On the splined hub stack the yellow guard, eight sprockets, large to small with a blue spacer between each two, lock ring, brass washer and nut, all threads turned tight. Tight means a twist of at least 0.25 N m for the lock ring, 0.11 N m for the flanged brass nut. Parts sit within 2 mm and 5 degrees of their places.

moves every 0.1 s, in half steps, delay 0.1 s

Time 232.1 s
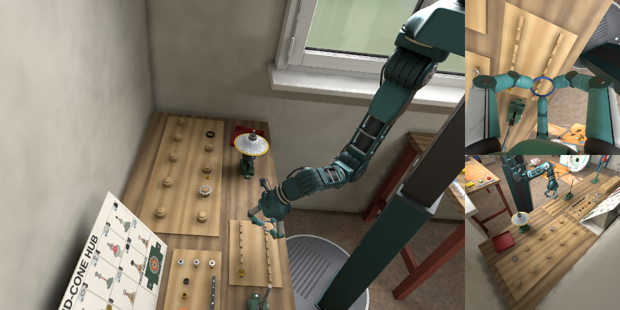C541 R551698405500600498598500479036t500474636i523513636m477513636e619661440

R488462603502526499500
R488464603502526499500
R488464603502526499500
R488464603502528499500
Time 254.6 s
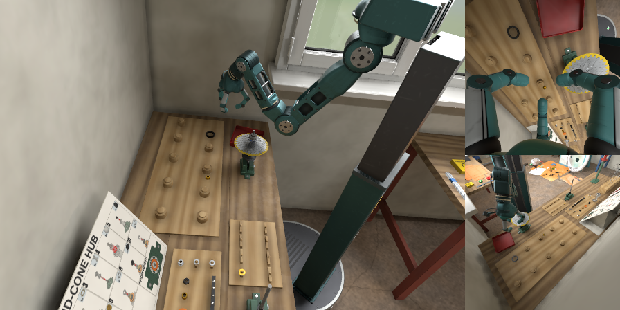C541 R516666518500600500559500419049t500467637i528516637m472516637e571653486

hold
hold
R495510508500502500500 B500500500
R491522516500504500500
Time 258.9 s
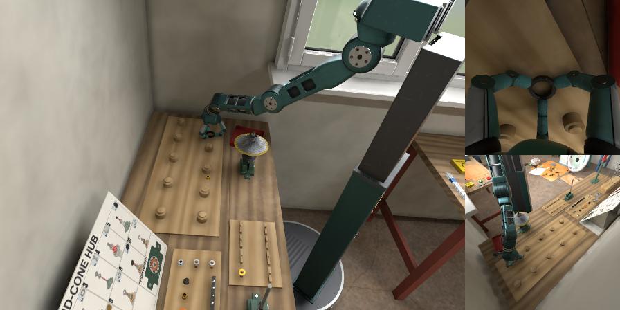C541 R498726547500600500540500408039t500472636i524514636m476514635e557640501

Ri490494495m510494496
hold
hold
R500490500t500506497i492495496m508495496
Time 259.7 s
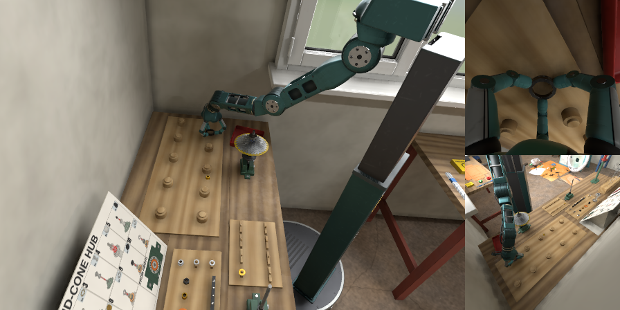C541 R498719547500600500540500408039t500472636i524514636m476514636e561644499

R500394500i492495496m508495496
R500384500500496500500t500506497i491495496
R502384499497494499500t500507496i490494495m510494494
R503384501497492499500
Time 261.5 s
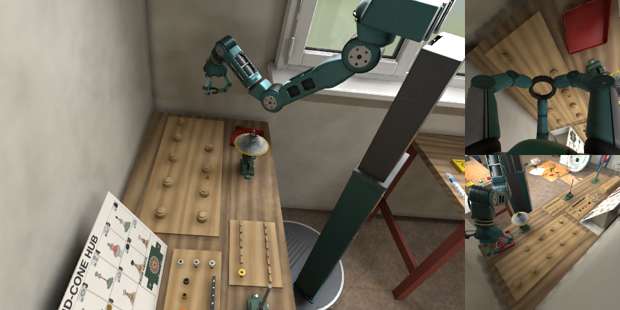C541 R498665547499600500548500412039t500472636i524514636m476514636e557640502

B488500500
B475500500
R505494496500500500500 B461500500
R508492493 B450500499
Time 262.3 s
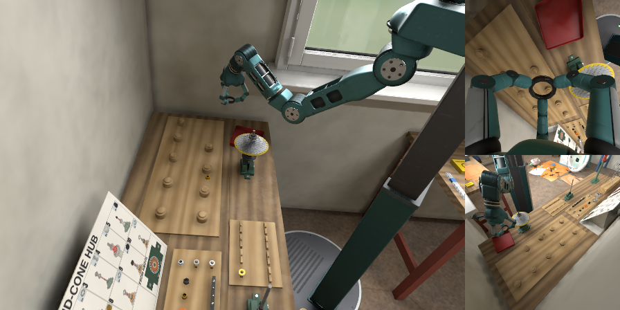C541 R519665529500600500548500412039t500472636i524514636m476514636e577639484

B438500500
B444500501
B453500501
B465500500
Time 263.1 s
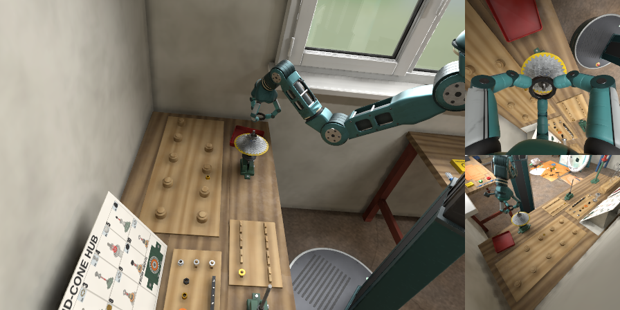C541 R546665504499600500548501412039t500472636i524514636m476514636e604640460

hold
hold
hold
hold
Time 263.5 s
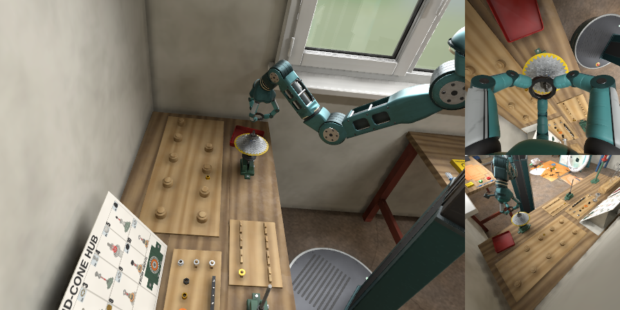C541 R545666505500600500548500412039t500472636i524514636m476514636e604640460

hold
R497502499500498500500
R497504493500494500500
R496504484500488500500
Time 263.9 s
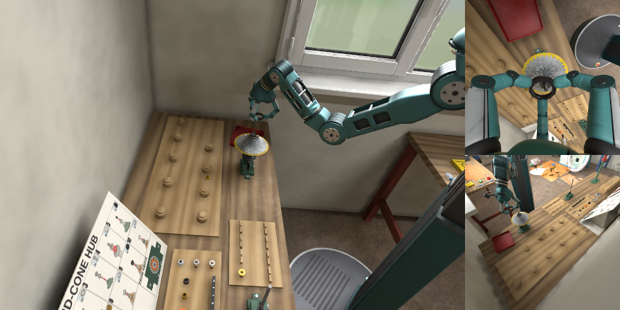C541 R545666504500600500549500413039t500472636i524514636m476514636e604640459

R491508478500482500500
R487514471500476500500
R487524466500474500500
R488536470500476500500
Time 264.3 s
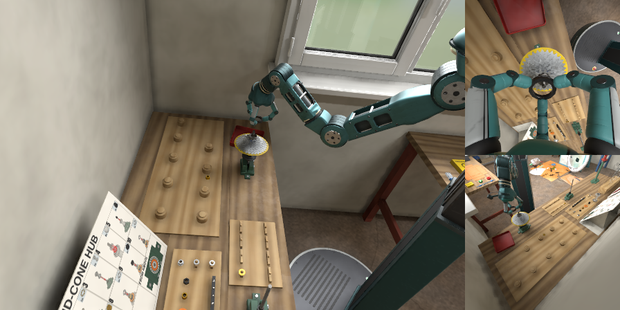C541 R543668499500600500561500420039t500472636i524514636m476514636e605642457

R491546478500482500500
R495546487500490500500
R498536494
R499522498498498501500
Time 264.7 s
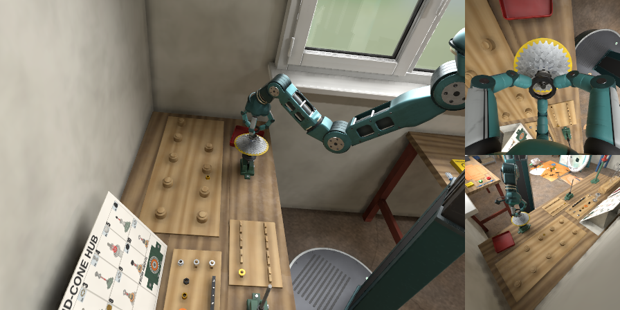C541 R541676495500600500569500427039t500472636i524514636m476514636e607644454

R500512500
hold
hold
hold
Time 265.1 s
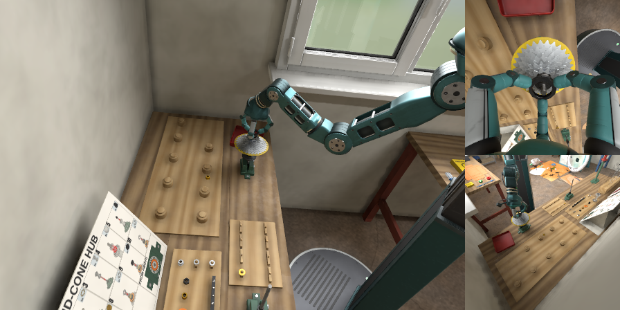C541 R541679495500600499569499428039t500472636i524514636m476514636e608645454

Ri494495497m506495497
Ri494495497m506495497
Ri494495497m506495497
Ri494495497m506495497
Ri494495497m506495497
Ri494495497m506495497
Ri494495497m506495497
R500500500i494495497m506495497
R500504500i494495497m506495497
R502510499i494495497m506495497
R502512499499500498500i494495497m506495497
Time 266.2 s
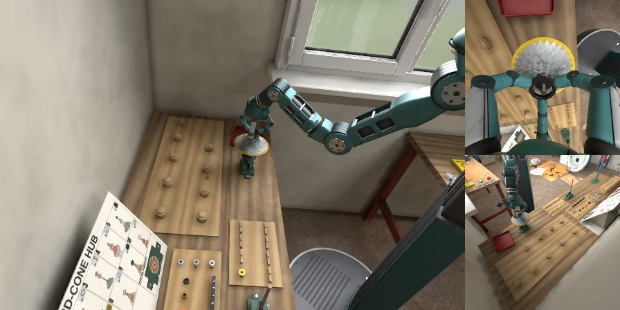C541 R541680495500600499569500428039t500472636i524514636m476514636e608645454

R502512499i494495497m506495497
R500510500i494495497m506495497
R500512500i494495497m506495497
R501510502500508500500i494495497m506495497
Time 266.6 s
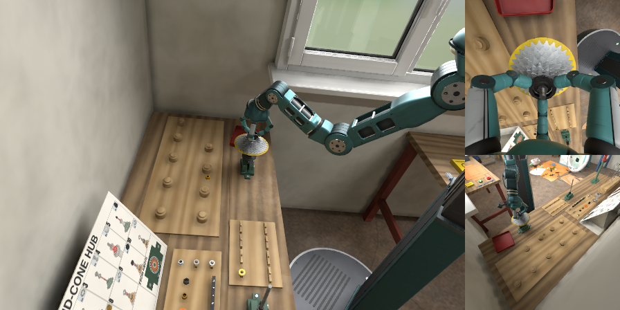C541 R542682495501600499569499428039t500472636i524514636m476514636e609646454

R501506502500524500500i494495497m506495497
R501500502500536500500i493494496m507494496
R500502500500538500500t500505498i492494496m508494496
R501502502500538500500t500504498i494495496m506495496
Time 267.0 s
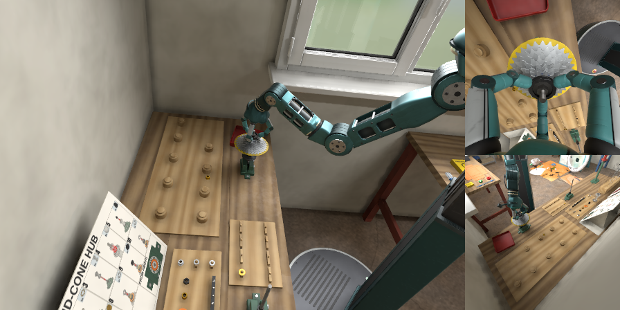C541 R542683495501600499558499419039t500472636i524514636m476514636e608645453

R501500502500540500500t500505498i493495496m507494496
R500500500500540500500i492494496m508494496
R500500500500540500500t500506497i492494495m509493494
R501500502500538500500t500504498i494495497m506495496
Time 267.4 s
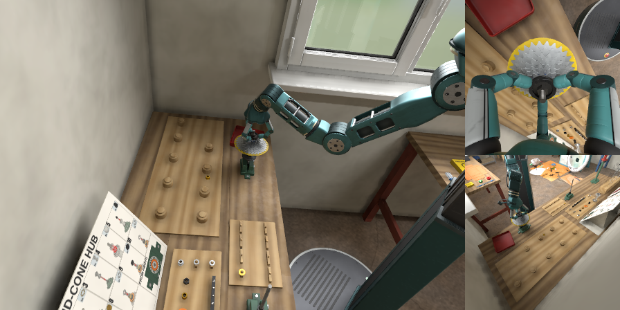C541 R542683495500600499531499405039t500472636i524514636m476514636e605643452

R501500502499538498500i494495497m506495496
R501500502499530498500i494495497m506495496
R500500500500516500500t500505498i493495496m508494496
Rt500506498i492494496m509493496
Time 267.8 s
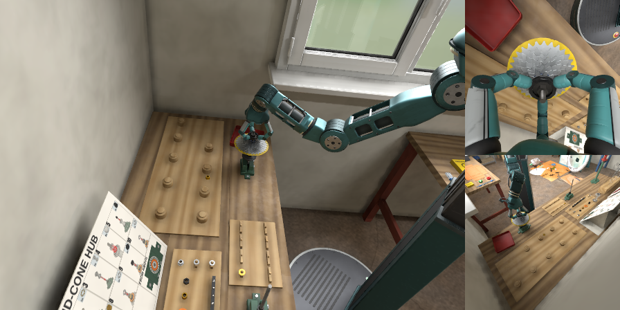C541 R542683495500600499509499400039t500473636i524514636m476514636e602641453

Rt500507497i491493495m510493495
Ri491493495m510493495
Rt500503499i495497498m505496498
R501500502498502501500t500500499i500500501m501500500
Rt500499500i501500500m499500500
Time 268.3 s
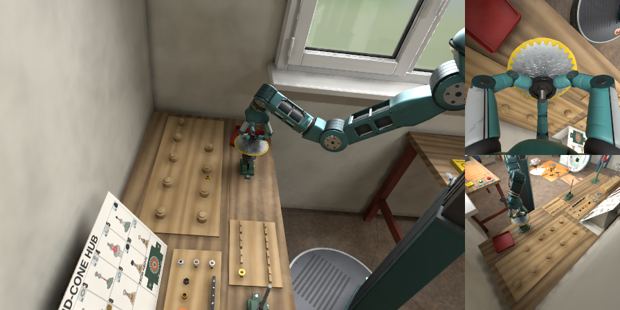C541 R542683495499600499506499400040t500472636i524514636m475514636e602641453

Rt500498500i501501500m499501500
R500500500502498499500t500498500i502501499m498501499
R500496500504498499500t500497500i502501500m498501500
R499494498t500494506i508504509m492504509
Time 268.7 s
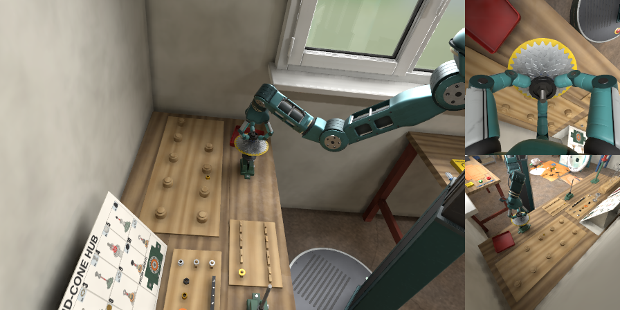C541 R542683495500600500507500400045t500470636i526515636m473516636e602641452

R499490498t500488515i512507516m488507516
R500490500t500487515
R500490500i506504508
R500490500
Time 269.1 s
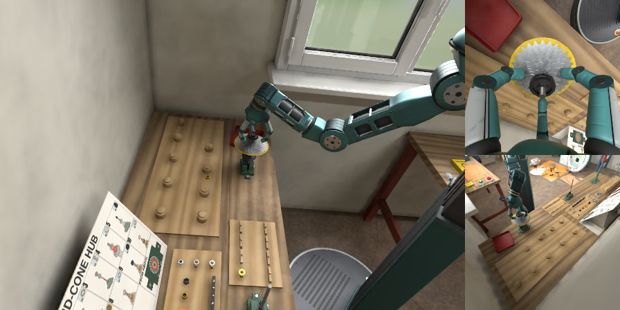C541 R542681495500600500507500400073t500456652i539522652m461523652e601641452

R500488500
R500492494
R501496480
R503500469
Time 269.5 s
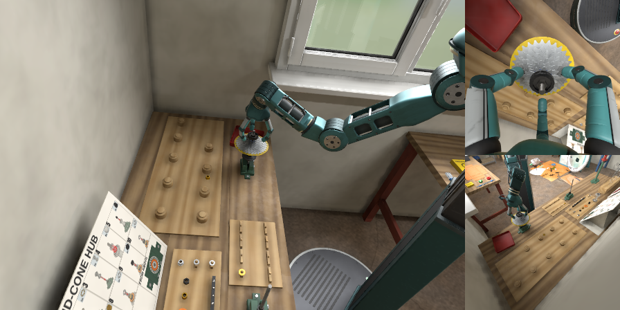C541 R542679493500600500507500400074t500455652i539523653m461523652e601641452

R503500464
R508500471
R520500479500500500500
R530502482t500507500
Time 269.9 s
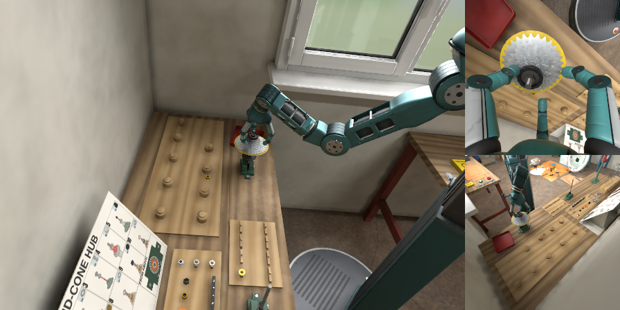C541 R544679489499600501507501400079t500447653i539523653m461523652e603644449

R533502479t500510500
R528502472t500511499
R521500471t500512499
R510500470t500510499
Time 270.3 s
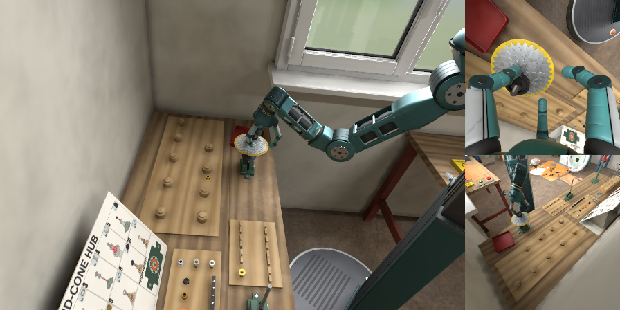C541 R550679484500600501506501400074t500454653i539523653m461523652e608647446

R502500471t500507499
R493502475t500498500
R481500484t500495501
R471498492t500495501
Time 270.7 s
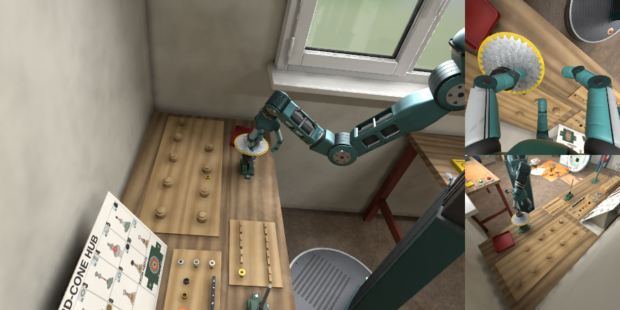C541 R548679479500600501507501400072t500458652i539523653m461523652e608648444

R464500501t500497500
R457500506t500495500
R458500512t500492501
R462500517t500488502
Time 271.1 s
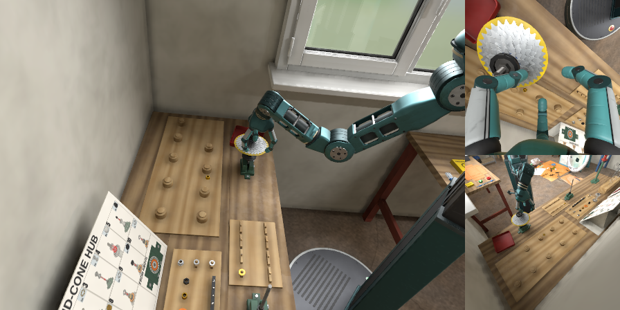C541 R541679478500600500506500400068t500464651i539523653m461523652e602644444

R467502526t500486502
R474502532t500483502
R483502534t500483502
R494502534t500487501
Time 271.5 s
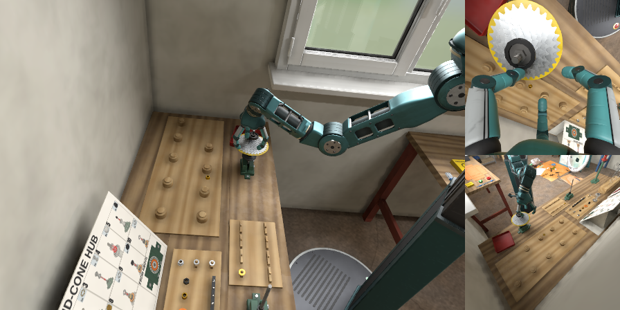C541 R535679483500600500507500400076t500452653i539523653m461523652e598639447

R499500530
R507498523t500503500
R517498517t500508500
R529500508t500508500
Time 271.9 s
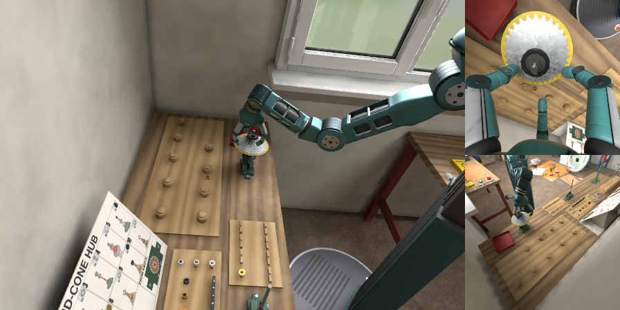C541 R537679488500600500507500400078t500449653i539523653m461523652e598639449

R537500501
R538500494t500503500
R539502491t500506499
R537502484t500509499
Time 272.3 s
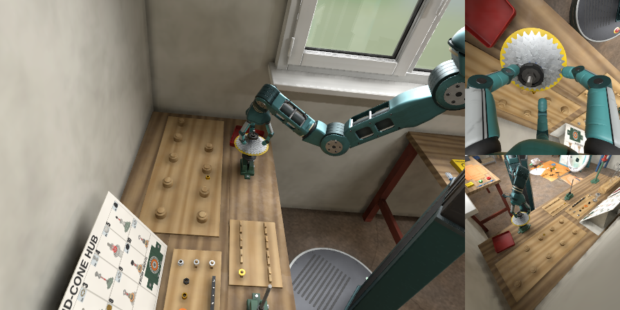C541 R543679489499600501507501400079t500447653i539523653m461523652e604644449

R533500479t500511499
R528502472t500512499
R518500469t500511498
R509500469t500510498
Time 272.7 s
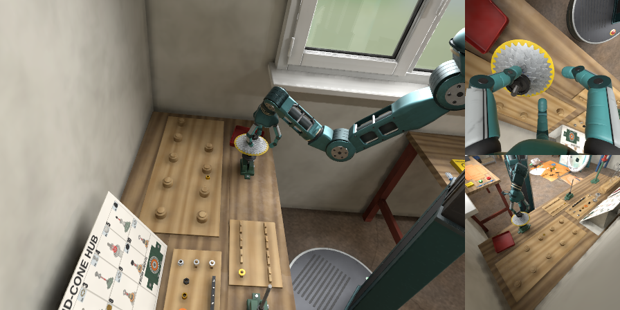C541 R549679485500600501506501400075t500454653i539523653m461523652e607647447

R501500470
R493502475t500498501
R482500481t500494501
R471498492
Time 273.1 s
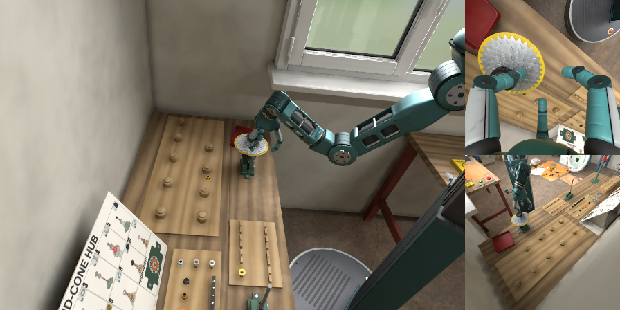C541 R548679479500600501507501400072t500458652i539523653m461523652e608648444

R464500501
R458500508t500495501
R458500512t500492502
R462500517t500488502
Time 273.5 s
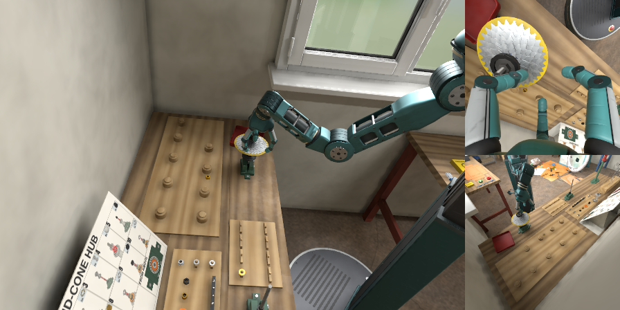C541 R543679479500600500506500400068t500464651i539523653m461523652e604645444

R466502524t500485502
R473502530t500483502
R483500534t500482502
R494500534t500487501
